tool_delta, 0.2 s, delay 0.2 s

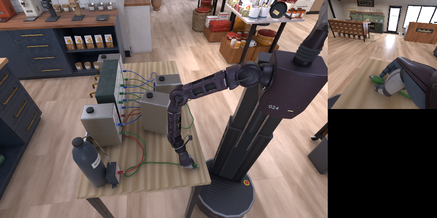R 168 957 485, 59 81 -3, -2 -3 -100, 12, tips 12 22 104, 13 55 105, 5 38 53, -9 36 47, -18 35 42. Base. Camera 1830, 0 71 70, 100 0 0

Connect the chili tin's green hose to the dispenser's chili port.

R500500500500500500506t500496500i500505500m500498508r500498506l500498507 B500500500
